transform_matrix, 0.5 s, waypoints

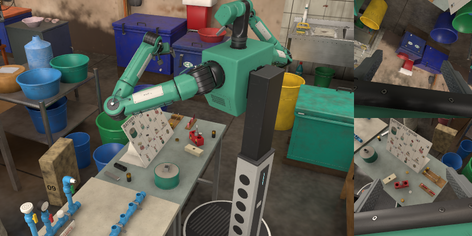R 386 -340 667, 37 67 -64, 91 -39 13, 110. L 439 118 654, 33 -68 -65, 80 57 -19, 101. Base. Camera -775 1314 1277, 59 -63 -51, -73 -68 0
right matrix: 0.163 0.914 0.371 0.386 0.633 -0.385 0.671 -0.340 0.757 0.126 -0.641 0.667; gripper: 0.110
left matrix: -0.503 0.799 0.329 0.439 0.456 0.569 -0.684 0.118 -0.734 -0.194 -0.651 0.654; gripper: 0.101
base: 0.000 0.000 0.000

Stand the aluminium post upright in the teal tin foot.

right matrix: 0.162 0.914 0.372 0.385 0.634 -0.385 0.670 -0.340 0.756 0.128 -0.642 0.668
left matrix: -0.761 0.646 0.067 0.448 0.416 0.564 -0.714 0.196 -0.499 -0.515 -0.697 0.554; gripper: 0.090
base: -0.001 0.000 0.000
